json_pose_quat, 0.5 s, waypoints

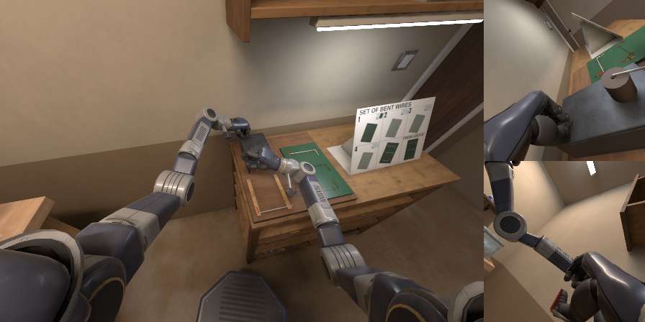R 512 46 157, 14 92 -36, -3 37 93, 9, tips 18 30 105, 18 63 108, 6 44 74, -10 40 66, -21 39 60. L 717 54 99, 19 -24 -95, -55 78 -30, 0, tips 15 -49 121, 22 -54 127, 4 -50 124, -12 -51 122, -27 -53 109. Base. Camera 105 8 624, 66 7 -75, 10 -99 0
{"right": {"position": [0.512, 0.046, 0.157], "rotation": [0.068, 0.028, 0.825, 0.561], "gripper": 0.009, "thumb": [0.018, 0.030, 0.105], "index": [0.018, 0.063, 0.108], "middle": [0.006, 0.044, 0.074], "ring": [-0.010, 0.040, 0.066], "little": [-0.021, 0.039, 0.060]}, "left": {"position": [0.717, 0.054, 0.099], "rotation": [0.054, -0.299, 0.942, -0.144], "gripper": 0.000, "thumb": [0.015, -0.049, 0.121], "index": [0.022, -0.054, 0.127], "middle": [0.004, -0.050, 0.124], "ring": [-0.012, -0.051, 0.122], "little": [-0.027, -0.053, 0.109]}, "base": [0.000, 0.000, 0.000]}

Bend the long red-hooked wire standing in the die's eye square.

{"right": {"position": [0.519, 0.030, 0.166], "rotation": [0.073, 0.014, 0.823, 0.564], "gripper": 0.016, "thumb": [0.017, 0.023, 0.105], "index": [0.018, 0.063, 0.107], "little": [-0.021, 0.039, 0.059]}, "left": {"position": [0.713, 0.054, 0.077], "rotation": [0.040, -0.297, 0.945, -0.132], "thumb": [0.016, -0.050, 0.120], "index": [0.021, -0.044, 0.123], "middle": [0.004, -0.048, 0.124]}}
